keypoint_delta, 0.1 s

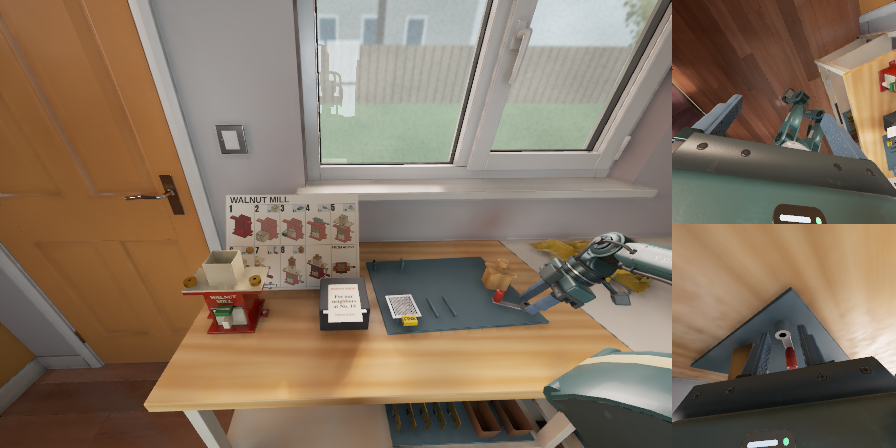R 507 462 418, -38 91 16, -38 0 -93, 38. L -523 71 -38, 0 100 0, 63 0 78, 110. Base. Head -21 29. Camera 498, 0 48 88, 100 0 0

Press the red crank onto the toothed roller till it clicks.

R500510500500500500500500500 L500500500 B500500500
